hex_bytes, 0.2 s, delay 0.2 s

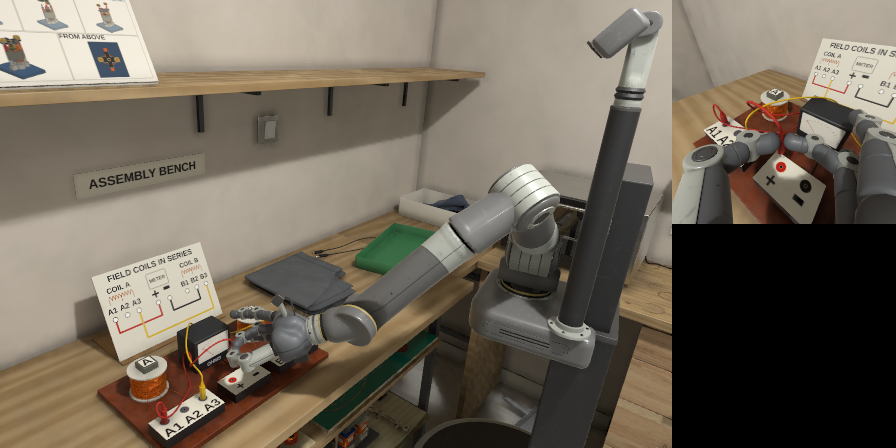R -188 624 861, -94 34 6, 6 1 100, 4, tips 0 -17 158, 30 94 177, 0 10 162, -30 94 176. Base. Camera 743, 2 36 93, 100 -5 0

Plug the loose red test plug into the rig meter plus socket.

79A80A824800800800FFF800800800800800800800800800800800800800800800
